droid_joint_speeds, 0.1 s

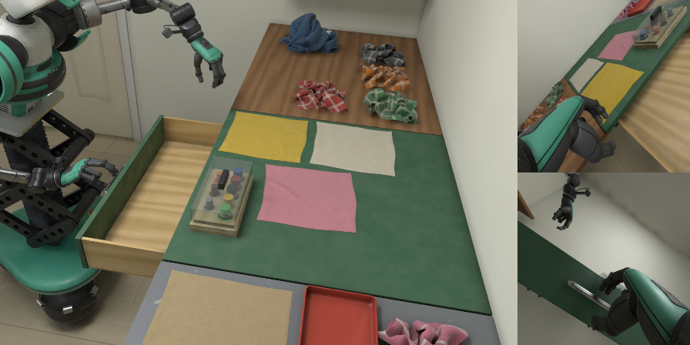R joints -37 23 -9 122 31 37 -23, 380 -188 752, 91 10 -41, 41 4 91, 46, tips 15 17 124, 24 77 126, 7 77 125, -10 40 66, -21 39 59. L joints 112 49 -90 99 77 -65 34, 607 136 956, 0 0 -100, -94 35 0, 42, tips 15 -20 124, 24 -76 125, 6 -76 125, -10 -40 66, -21 -39 59. Torso joints 168. Base. Camera 981 -1212 1643, -11 79 -60, 98 17 5

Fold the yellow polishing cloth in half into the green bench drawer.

[-0.41, 0.59, 0.49, 0.41, 0.16, -0.17, 0.40, 0.53, 0.000, 0.000, 0.000, 0.000, 0.000, 0.000, 0.000, 0.000, 0.000, 0.000, 0.000, 0.000, 0.000, 0.000, 0.000, -0.05, -0.08, 0.00, -0.16, -0.01, 0.05, -0.08, 0.53, 0.000, 0.000, 0.000, 0.000, 0.000, 0.000, 0.000, 0.000, 0.000, 0.000, 0.000, 0.000, 0.000, 0.000, 0.000, 0.000, 0.000, 0.000, 0.00]
